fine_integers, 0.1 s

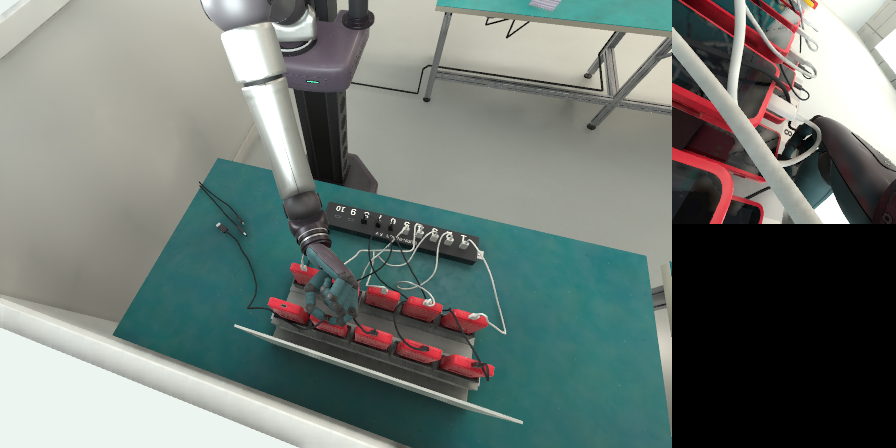R 730 300 206, 100 -2 -8, 3 99 14, 0, tips 14 37 105, 18 57 108, 7 45 63, -10 43 56, -22 42 50. Base. Camera 796 372 754, -42 -18 -89, -28 96 -6
72969,29992,20632,1324,16436,964,0,1378,3655,10514,1849,5668,10793,675,4515,6297,-1009,4337,5567,-2207,4203,5050,0,0,0

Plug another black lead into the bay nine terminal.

72823,29919,19934,461,16424,1480,24,1956,5377,9530,2262,3894,9652,678,4447,6290,-1020,4359,5556,-2169,4205,5040,4,3,4
